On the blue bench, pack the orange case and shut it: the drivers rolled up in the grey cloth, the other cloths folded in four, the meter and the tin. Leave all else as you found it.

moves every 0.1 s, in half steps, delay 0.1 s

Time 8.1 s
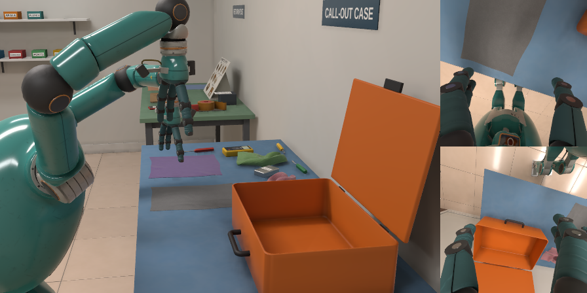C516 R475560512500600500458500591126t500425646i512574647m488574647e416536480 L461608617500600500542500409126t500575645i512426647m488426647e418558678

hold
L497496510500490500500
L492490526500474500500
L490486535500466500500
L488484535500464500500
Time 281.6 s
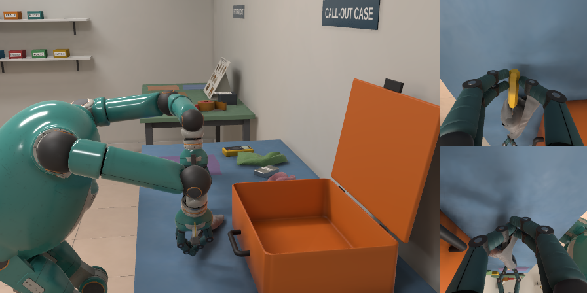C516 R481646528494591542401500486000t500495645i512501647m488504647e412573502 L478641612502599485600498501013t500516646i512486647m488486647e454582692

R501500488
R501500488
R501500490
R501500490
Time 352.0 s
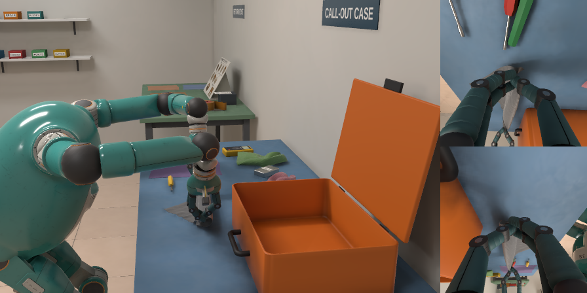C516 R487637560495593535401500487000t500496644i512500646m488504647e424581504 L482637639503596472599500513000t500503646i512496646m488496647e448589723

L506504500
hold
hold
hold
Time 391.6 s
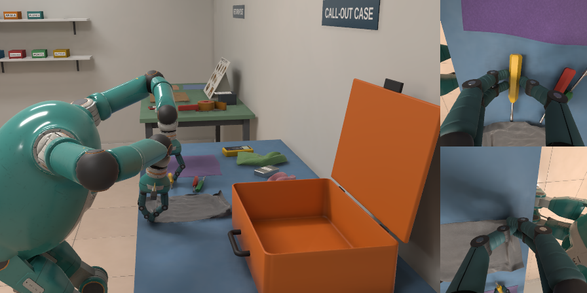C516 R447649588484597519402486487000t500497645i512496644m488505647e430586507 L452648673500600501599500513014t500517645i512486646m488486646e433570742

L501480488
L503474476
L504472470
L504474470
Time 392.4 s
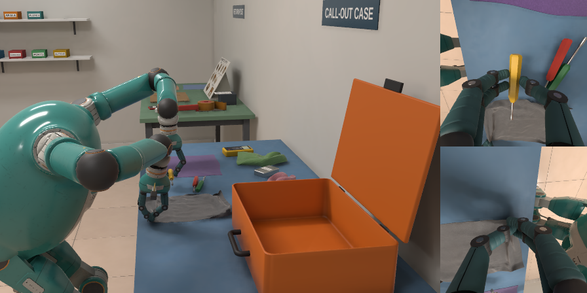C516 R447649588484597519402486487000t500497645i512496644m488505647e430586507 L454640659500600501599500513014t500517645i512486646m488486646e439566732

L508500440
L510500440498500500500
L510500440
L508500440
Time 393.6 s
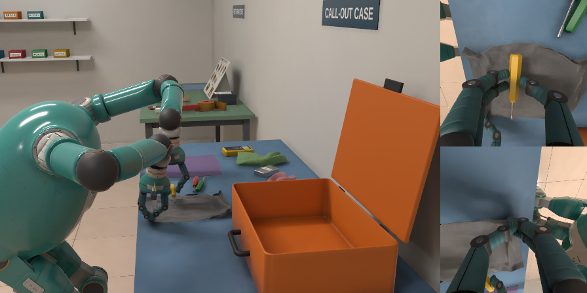C516 R447649588484597519402486487000t500497645i512496644m488504647e430586507 L459642625500600501599500513014t500517645i512486646m488486646e451569698

L503520482
L503518484
L501510490
hold
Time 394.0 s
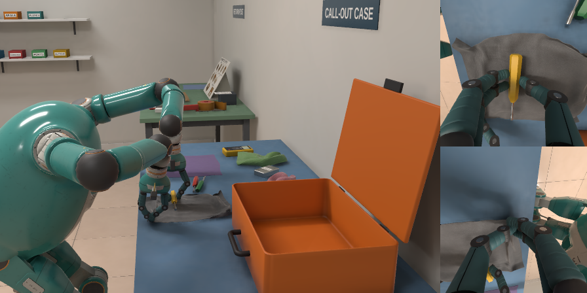C516 R447649588484597519402486487000t500497645i512496644m488504647e430586507 L460646621500600501599500513014t500517645i512486646m488486646e452571694

hold
L500502500e498492500
L500506500
L500508500
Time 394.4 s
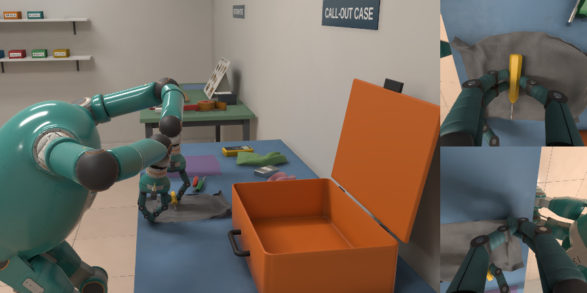C516 R447649588484597519402486487000t500497645i512496644m488504647e430586507 L460647621500600500599500513014t500517645i512486646m488486646e451571693

L500508500
L500508500
L500508500
L498508500
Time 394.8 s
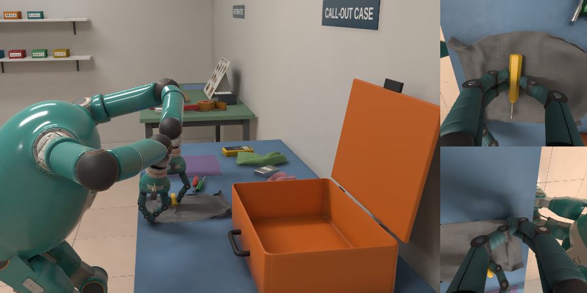C516 R447649588484597519402486487000t500497645i512496644m488504647e430586507 L460649621500600501599500513014t500517645i512486646m488486646e452572693

L500506500498500500500
hold
L500500500
hold
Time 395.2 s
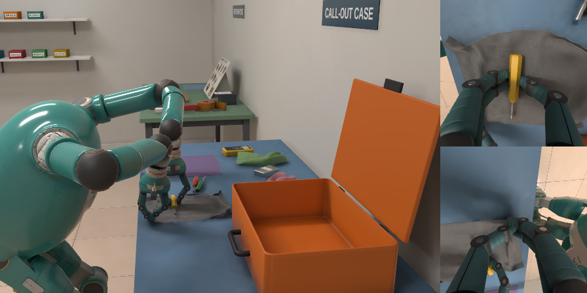C516 R447649588484597519402486487000t500497645i512496644m488504647e430586507 L460650621500600500599500513014t500517645i512486646m488486646e452572693

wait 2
Lt500492497i500506498m500506498
Lt500500499i500498499m500498499
Lt500506500i500493500m500493500
Li500492500m500492500
Lt500506501i500493501
Lt500502500i500497500m500497500
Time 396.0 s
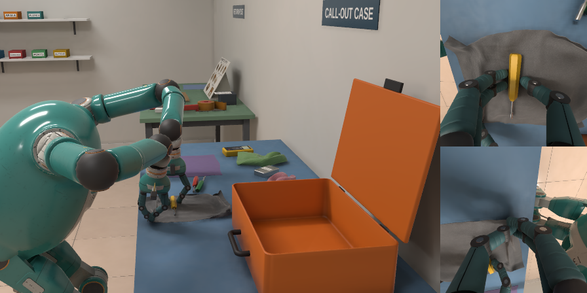C516 R447649588484597519402486487000t500497645i512496644m488504647e430586507 L460650621500600500599500513023t500521645i512481646m488481646e452572693

Lt500501500i500499500
hold
hold
hold
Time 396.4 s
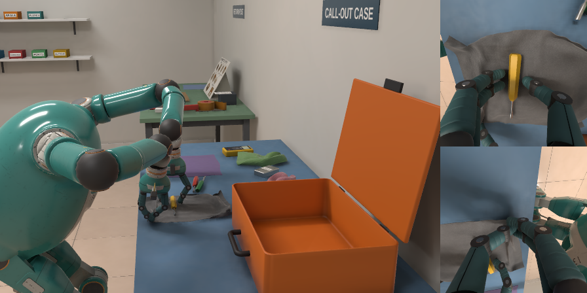C516 R447649588484597519402486487000t500497645i512496644m488504647e430586507 L460650621500600500599500513028t500523645i512478646m488478646e452572693

L500498500
hold
L500498500
hold
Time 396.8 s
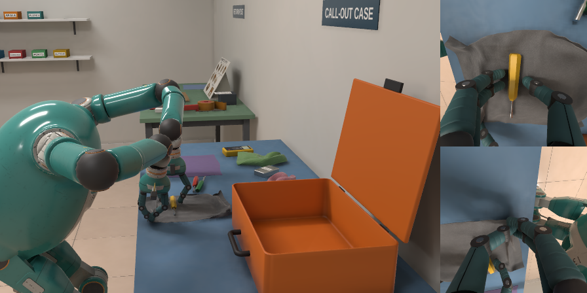C516 R447649588484597519402486487000t500497645i512496644m488504647e430586507 L460649621500600500599500513028t500523645i512478646m488478646e452572693

hold
L500490500
L500478502
L500474504
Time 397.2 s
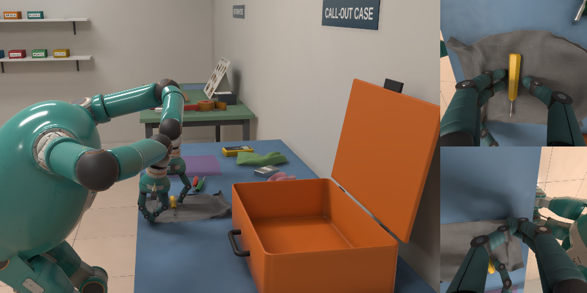C516 R447649588484597519402486487000t500497645i512496644m488504647e430586507 L460649621500600500599500513028t500523645i512478646m488478646e452572693

L500476504
L500478504
L502478508502502500500
L512476533502504500500
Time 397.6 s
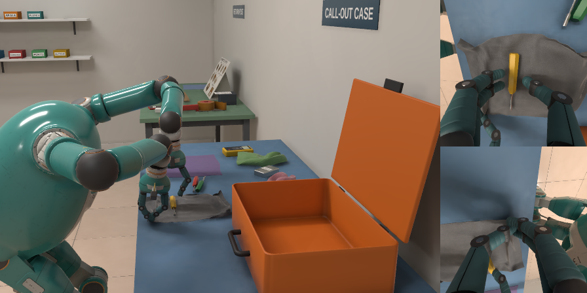C516 R447649588484597519402486487000t500497645i512496644m488504647e430586507 L460643622500600500599500513028t500523645i512478646m488478646e451569695

L522476559500506500500
L526478572500508502500
L528478574500508502500
L528478572500508500500
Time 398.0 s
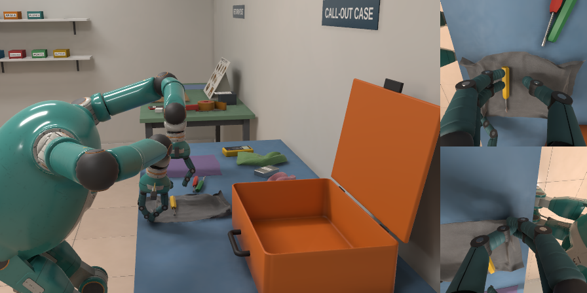C516 R447649588484597519402486487000t500497645i512496644m488504647e430586507 L464638633500600500600500509028t500523645i512478646m488478646e449567705

L524480568500506500500
L514488541502504500500
L505496514
hold
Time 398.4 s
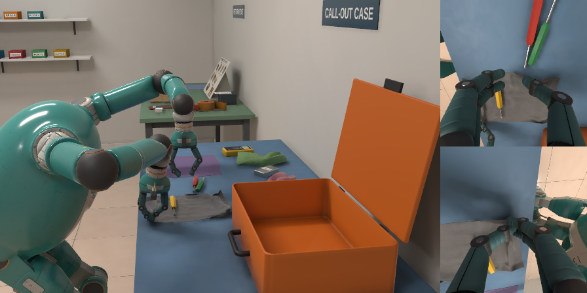C516 R447649588484597519402486487000t500497645i512496644m488504647e430586507 L468634646500600500600500504028t500523645i512478646m488478646e446566717

hold
L506506528500502500500
L513510557500504500500
L516512567498506500500
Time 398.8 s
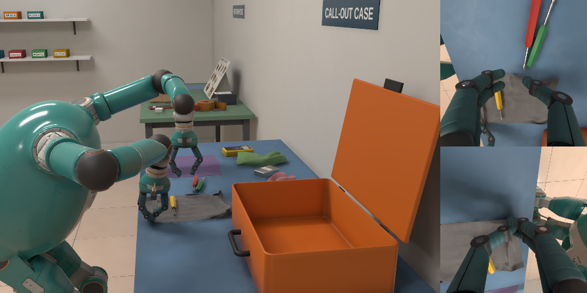C516 R447649588484597519402486487000t500497645i512496644m488504647e430586507 L469634648500600501600500503028t500523645i512478646m488478646e446567719

L516512567500506500500e477504553
L516512567500504500500
L516512567500504498500
L514512567500506500500
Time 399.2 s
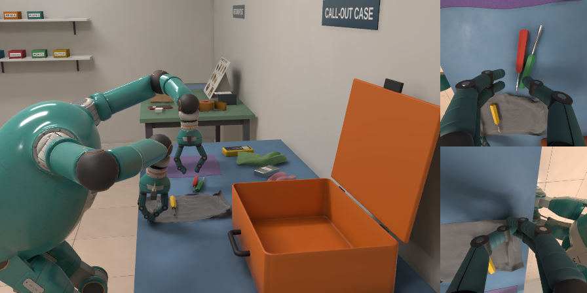C516 R447649588484597519402486487000t500497645i512496644m488504647e430586507 L473637663500600500600500500028t500523645i512478646m488478646e441569730

L514514563502506500500
L510518539
L501524512
L500528500500500500500
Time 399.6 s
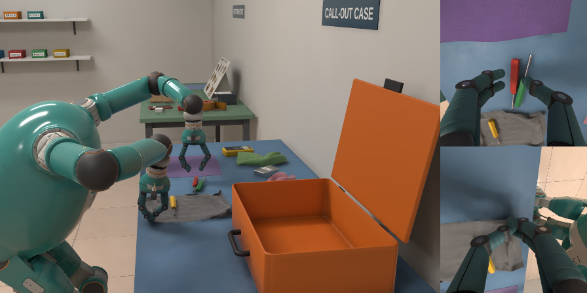C516 R447649588484597519402486487000t500497645i512496644m488504647e430586507 L475640675500600500600500496028t500523645i512478646m488478646e436571738

L500528498
hold
L500504500
hold
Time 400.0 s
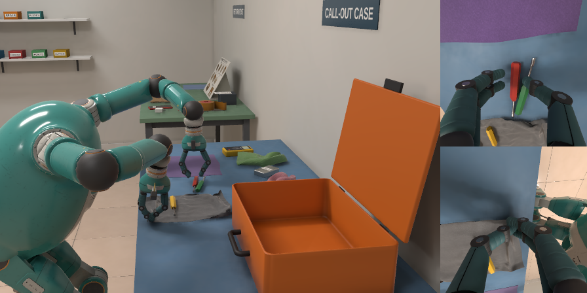C516 R447649588484597519402486487000t500497645i512496644m488504647e430586507 L475645675500600500600500496028t500523645i512478646m488478646e437574739

hold
L500504502
L498508504
L498508506
L498508506
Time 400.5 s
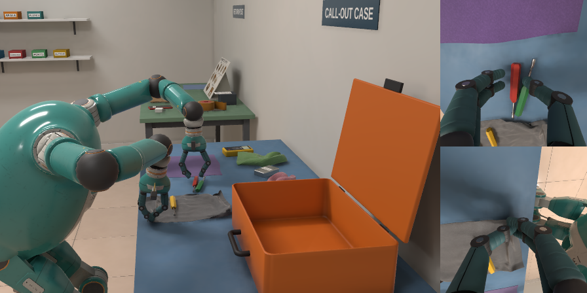C516 R447649588484597519402486487000t500497645i512496644m488504647e430586507 L475646676500600500600500496028t500523645i512478646m488478646e437574739

L496508504
L496508504
hold
hold
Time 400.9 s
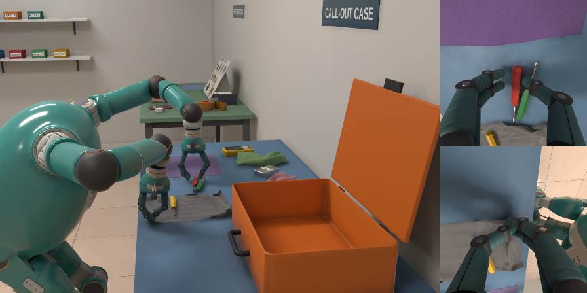C516 R447649588484597519402486487000t500497645i512496644m488505647e430586507 L474648677500600500600500496028t500523645i512478646m488478646e436575740

hold
L500500500
L500502500
L500504500
L500504500
L500504500
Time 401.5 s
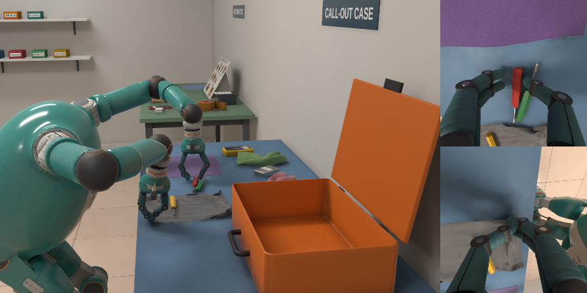C516 R447649588484597519402486487000t500497645i512496644m488505647e430586507 L474648677500600500600500496028t500523645i512478646m488478646e436575740

L500504500
L500504500
L500504500
L500504500
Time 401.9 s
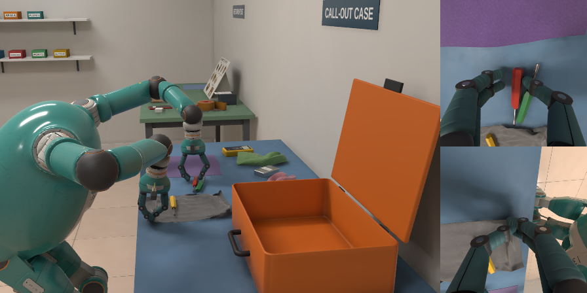C516 R447649588484597519402486487000t500497645i512496644m488505647e430586507 L474649677500600500600500496028t500523645i512478646m488478646e437576740

L500504500
L500504500
L500504500
L500504500
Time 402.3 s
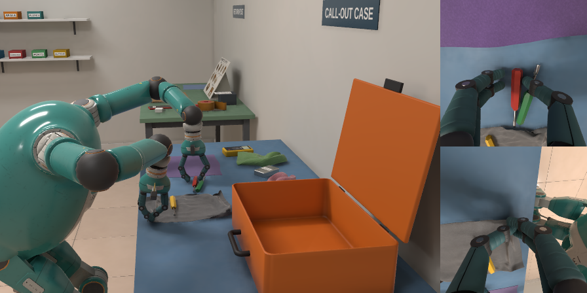C516 R447649588484597519402486487000t500497645i512496644m488504647e430586507 L474650677500600500600500496028t500523645i512478646m488478646e437576740

L500504500
L500504500
hold
L500500500
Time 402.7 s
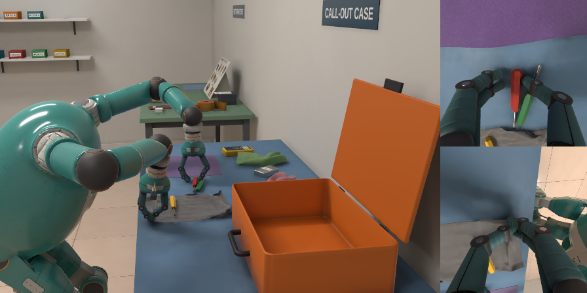C516 R447649588484597519402486487000t500497645i512496644m488504647e430586507 L474651677500600500600500496028t500523645i512478646m488478646e437576740

hold
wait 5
Lt500496500i500504500m500504500
hold
Lt500496500i500504500m500504500
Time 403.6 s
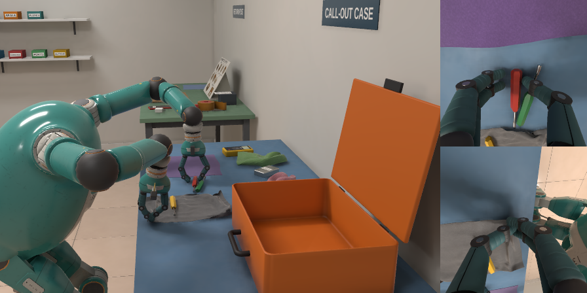C516 R447649588484597519402486487000t500497645i512496644m488504647e430586507 L474651677500600500600500496025t500522645i512479646m488479646e437576740

Lt500496500i500504500m500504500
Lt500496500i500504500m500504500
Lt500496500i500504500m500504500
Lt500501500i500499500m500504500
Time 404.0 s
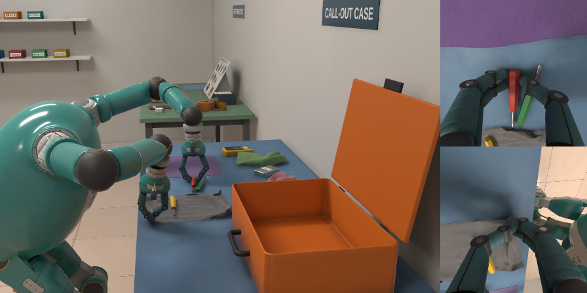C516 R447649588484597519402486487000t500497645i512496644m488505647e430586507 L474651677500600500600500496017t500518645i512483646m488484646e437576740

Lt500499500i500501500m500501500
Lt500493497i500505498m500504498
L500502500t500486495i500510497m500508497
Lt500485494i500511496m500510496
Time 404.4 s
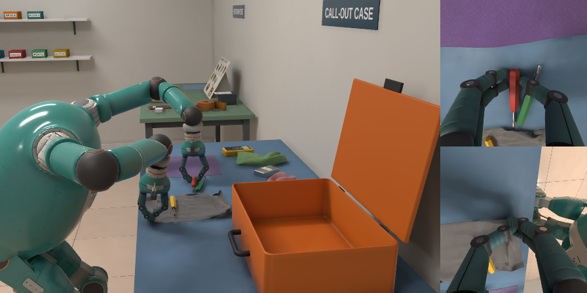C516 R447649588484597519402486487000t500497645i512496644m488504647e430586507 L474651677500600500600500496015t500517645i512484646m488485646e437576740

Lm500510496
Li500511496m500511496
L500502500
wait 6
L500500500
hold
hold
hold
L500502500
hold
hold
hold
hold
L500496500
L498490500
L498486498
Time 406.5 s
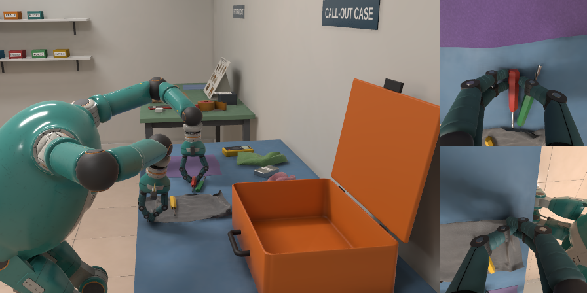C516 R447649588484597519402486487000t500497645i512496644m488504647e430586507 L474651677500600500600500496014t500516645i512484646m488485646e437576740

L498486500
L500486500
L498484498
L495482490500500502500
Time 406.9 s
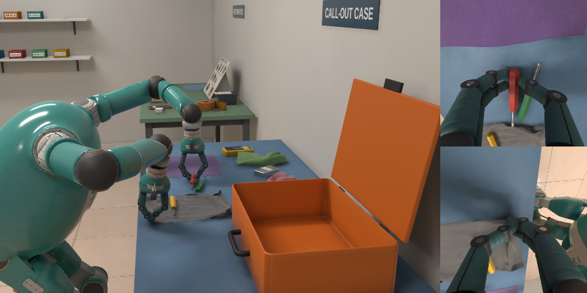C516 R447649588484597519402486487000t500497645i512496644m488504647e430586507 L474648677500600500600500496014t500516645i512484646m488485646e436575740

L493480480500498504500
L491478475500498504500
L491476475500498504500
L491476475500496504500
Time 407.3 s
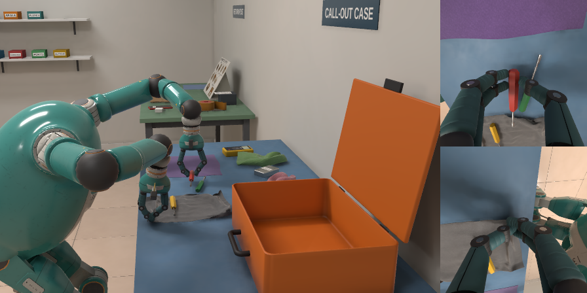C516 R447649588484597519402486487000t500497645i512496644m488504647e430586507 L472643673498600500600502497014t500516645i512484646m488485646e437573738

L492480473500496506500
L491488457500496508500
L491496443499494510500
L490500435499492512500
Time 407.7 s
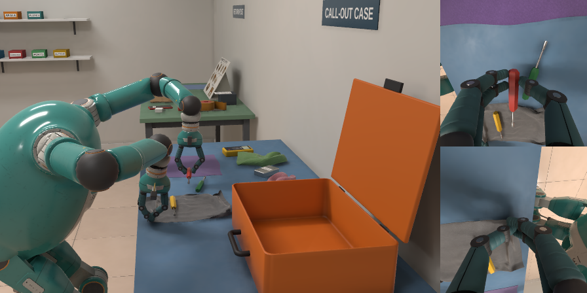C516 R447649588484597519402486487000t500497645i512496644m488504647e430586507 L470639666494600499600506500013t500516645i512484646m488485646e440572733

L490500433499492512500
L492500435499494510500e523496443
L492500435499494510500e521500443
L490500435499492510500e519504445
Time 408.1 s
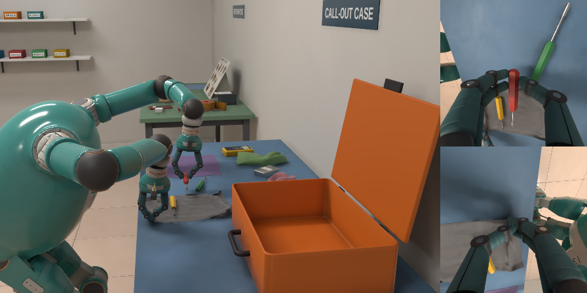C516 R447649588484597519402486487000t500497645i512496644m488504647e430586507 L468639652485599499599515505013t500516645i512484646m488485646e446572720

L490500435499492512500
L490500435497494510500
L490504437497494510500
L495510454500496506500
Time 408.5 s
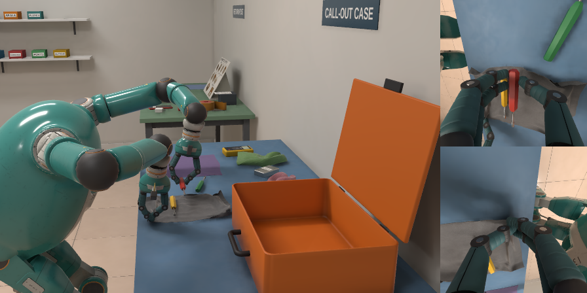C516 R447649588484597519402486487000t500497645i512496644m488504647e430585507 L466639638477597497597523511013t500516645i512484646m488485646e451574708

L500518472
L501522480
L501522482
L501514488
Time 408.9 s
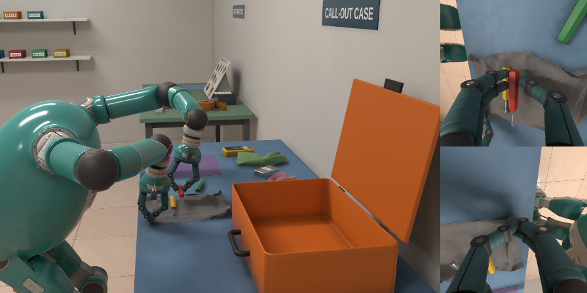C516 R447649588484597519402486487000t500497645i512496644m488504647e430585507 L465642630475597497596526512013t500516645i512484646m488485646e452576700

L500504496
hold
hold
hold
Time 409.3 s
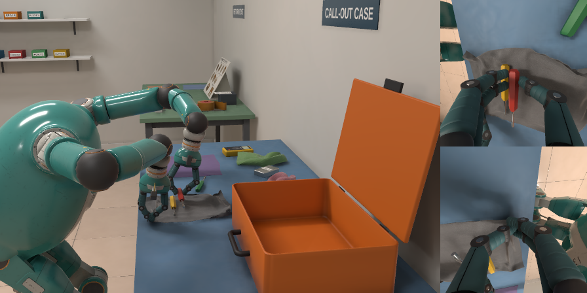C516 R447649588484597519402486487000t500497645i512496644m488504647e430585507 L465644628475597497596525512013t500516645i512484646m488485646e453577699

L498502500
L498506500498502500500
L498508500
L498508500500502500500
L498508500500502500500
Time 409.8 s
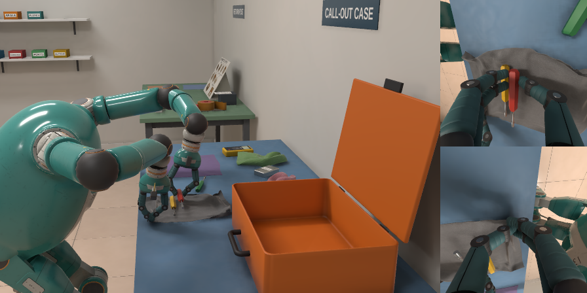C516 R447649588484597519402486487000t500497645i512496644m488504647e430585507 L465645628475597496596526511013t500516645i512484646m488485646e453578699

L498508500498502502500
hold
hold
hold
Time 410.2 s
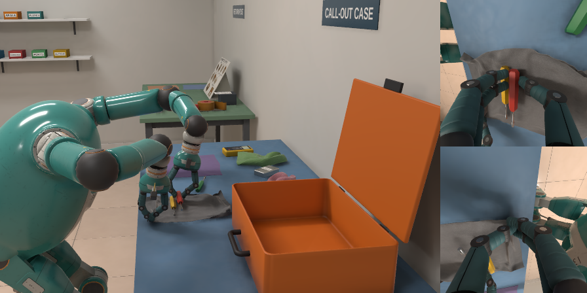C516 R447649588484597519402486487000t500497645i512496644m488504647e430585507 L464647628474596496596526510013t500516645i512484646m488485646e453579700

Lt500493497i500505498m500506498
Lt500501500i500501500m500501500
Lt500502500i500498500m500498500
Lt500502500i500497500m500497500
Lt500503500i500496500m500496500
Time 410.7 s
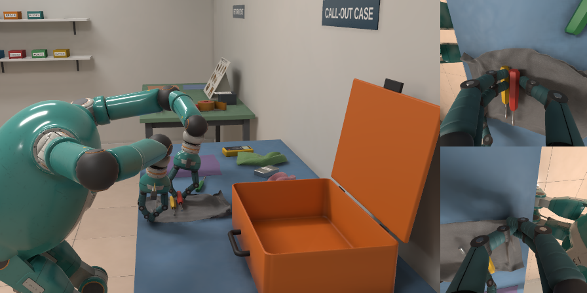C516 R447649588484597519402486487000t500497645i512496644m488504647e430585507 L464647628474596496596526510016t500518645i512484646m488485646e453579700

Lt500507500i500493500m500492500
Lt500507500
Li500495500
Lm500497500
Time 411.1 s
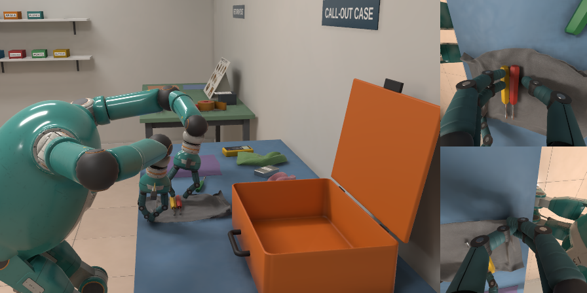C516 R447649588484597519402486487000t500497645i512496644m488504647e430585507 L464647628474596496596526510028t500523645i512478646m488478646e453579700

hold
hold
hold
hold
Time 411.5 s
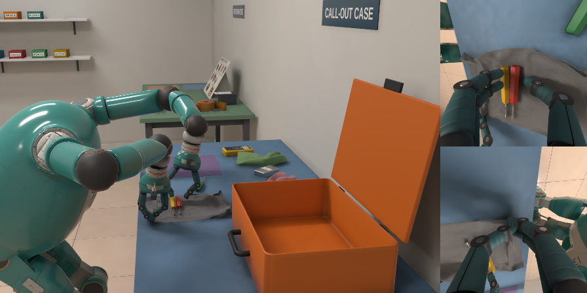C516 R447649588484597519402486487000t500497645i512496644m488504647e430585507 L464647628474596496596526510033t500526645i512475646m488475646e453579700

hold
hold
hold
hold
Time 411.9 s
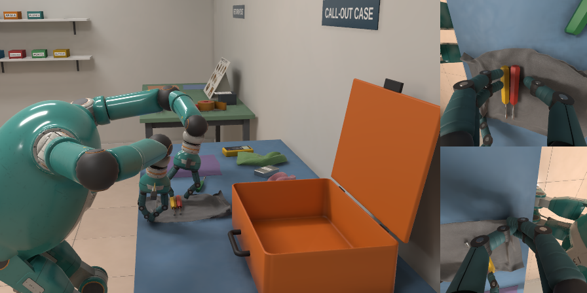C516 R447649588484597519402486487000t500497645i512496644m488504647e430585507 L464647628474596496596526510033t500526645i512475646m488475646e453579700

hold
L502490502
L502480502502502498500
L502476502
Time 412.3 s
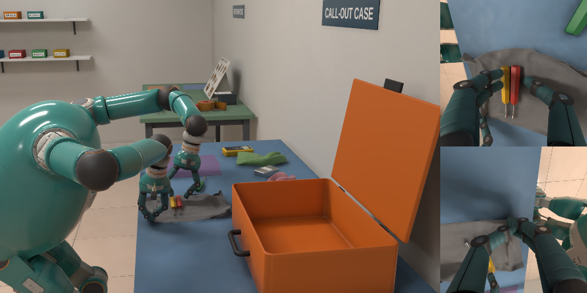C516 R447649588484597519402486487000t500497645i512496644m488504647e430585507 L464646628474596496596526510033t500526645i512475646m488475646e453579700

L502476502
L504476504
L504478506500502500500
L505478516498512494500
